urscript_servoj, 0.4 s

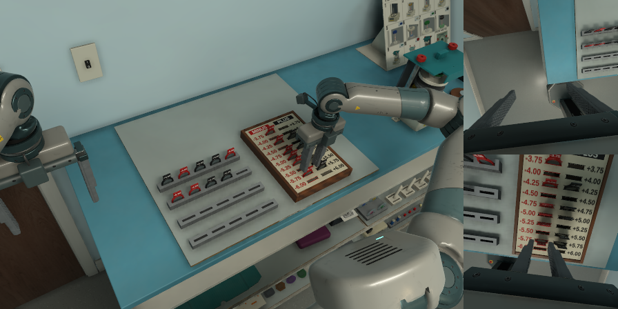R joints 115 62 -102 120 -76 93 -123, 495 -342 85, 0 0 -100, -1 -100 0, 36. L joints 151 45 -122 97 -49 101 -137, 501 318 328, 0 0 -100, 0 -100 0, 128. Torso joints 618. Base. Camera 21 271 917, 55 -38 -74, -52 -85 5
servoj([1.9999, 1.0891, -1.7872, 2.0889, -1.3204, 1.6162, -2.1440]) # right
rq_move(184) # right
servoj([2.6276, 0.7911, -2.1325, 1.6899, -0.8638, 1.7589, -2.3826]) # left
rq_move(0) # left
set_torso([0.618])
set_base([0.000, 0.000, 0.0000])

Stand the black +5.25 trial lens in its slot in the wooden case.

servoj([2.0013, 0.8835, -1.7761, 1.9866, -1.2727, 1.5816, -2.0513]) # right
servoj([2.6275, 0.7906, -2.1324, 1.6887, -0.8637, 1.7593, -2.3831]) # left
